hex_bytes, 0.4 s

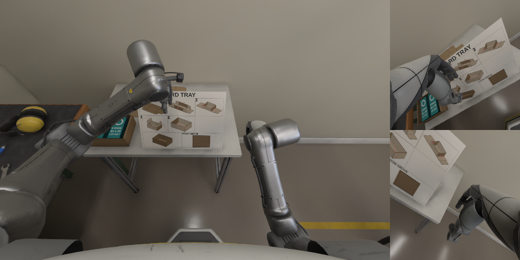R 233 572 381, 0 100 0, 0 0 100, 29, tips 14 19 123, 17 80 124, 6 47 81, -11 43 72. L -110 431 453, -1 98 -18, -1 -18 -98, 45, tips 14 -23 133, 24 -83 135, 6 -86 135, -11 -87 131. Base. Head 0 52. Camera 731, 0 79 61, 100 0 0

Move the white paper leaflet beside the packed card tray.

800800800800800800BD38048077ED7F482680A80080080080080080090D41B6025F57F480376E800800800800800800800800800800800800800800800800800
